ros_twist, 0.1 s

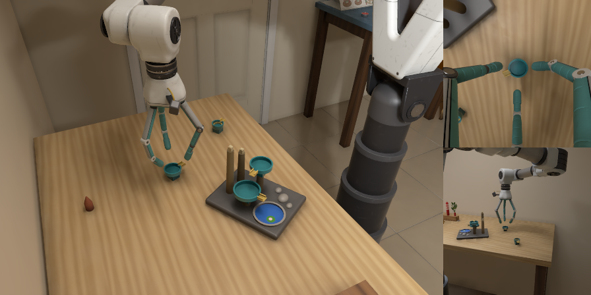R 512 -87 69, -1 0 -100, 90 -44 0, 57, tips 0 -35 199, 30 18 200, -30 18 199. Base. Camera 599 574 588, -24 -76 -61, -95 30 0

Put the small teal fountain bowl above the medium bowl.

twist: {linear: {x: 0.000, y: 0.000, z: 0.000}, angular: {x: 0.00, y: 0.00, z: 0.00}}
gripper: {position: 0.057}
thumb: {thumb_x: 0.000, thumb_y: 0.000, thumb_z: 0.000}
index: {index_x: 0.000, index_y: 0.000, index_z: 0.000}
middle: {middle_x: 0.000, middle_y: 0.000, middle_z: 0.000}
cmd_vel: {linear: {x: 0.000, y: 0.000}, angular: {z: 0.00}}
